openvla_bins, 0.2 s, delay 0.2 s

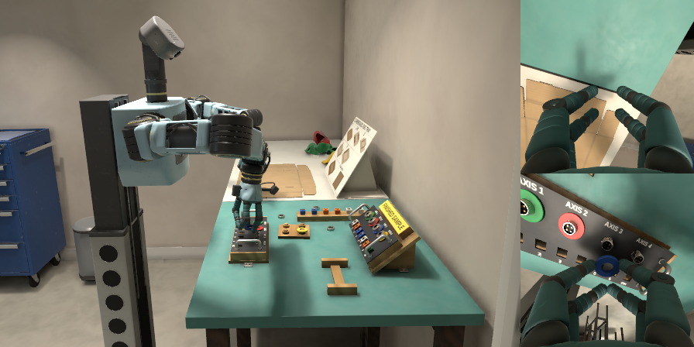R -44 155 1313, -13 97 18, 42 22 -88, 27, tips 18 -22 130, 19 22 131, -19 7 126, -19 -7 126. L -28 9 1707, 3 97 26, -96 10 -26, 24, tips 19 20 131, 19 -20 131, -19 -20 131, -19 19 131. Base. Camera 561, -3 -97 -26

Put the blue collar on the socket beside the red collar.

128 128 128 128 128 128 31 128 128 128 128 128 128 128 128 128 128 128 128 128 128 128 128 128 128 56 128 128 128 128 128 128 128 128 128 128 128 128 128 128 128
